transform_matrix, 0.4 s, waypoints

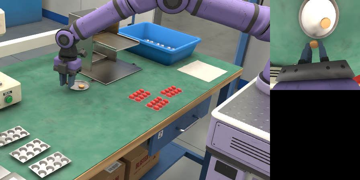R 917 366 41, 0 0 -100, -94 -33 0, 23. Camera -13 1224 666, 51 -73 -45, -78 -61 10
matrix: 0.333 -0.943 0.003 0.917 -0.943 -0.333 0.001 0.366 0.000 -0.003 -1.000 0.041; gripper: 0.023

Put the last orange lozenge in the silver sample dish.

matrix: 0.598 -0.801 0.001 0.920 -0.801 -0.598 0.001 0.354 0.000 -0.001 -1.000 0.047; gripper: 0.018
